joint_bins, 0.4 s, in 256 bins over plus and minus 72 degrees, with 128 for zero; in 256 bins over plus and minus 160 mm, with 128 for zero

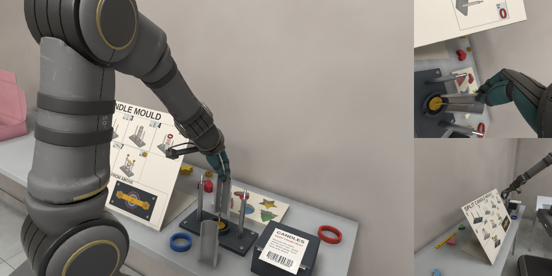R joints 34 1 23 130 -58 9 33, 467 -107 955, 6 -37 -93, 100 6 5, 0, tips 12 35 105, 17 44 106, 4 45 105. Torso joints 526. Base. Camera -195 -219 1313, 91 22 -36, 26 -96 7

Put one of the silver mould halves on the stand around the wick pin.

126 130 127 129 105 128 151 0 128 128 128 128 128 128 128 128 128 128 128 128 128
